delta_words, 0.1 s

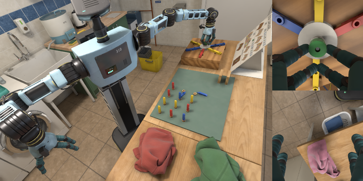R -409 518 247, 0 100 0, 81 0 59, 112, tips 19 -66 131, 19 66 131, -19 66 131, -19 -66 131. L 450 644 1117, 0 100 -1, 86 1 51, 23, tips 18 19 130, 19 -20 130, -19 -6 126, -19 6 126. Base. Camera 776, -13 68 72, 98 19 0

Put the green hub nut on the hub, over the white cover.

R right 0 tipaway 0i500500500m500500500 L left 11 down 1 near 2 cw 36 close 15t500484494i501525489m500509495r500491495 B500500500
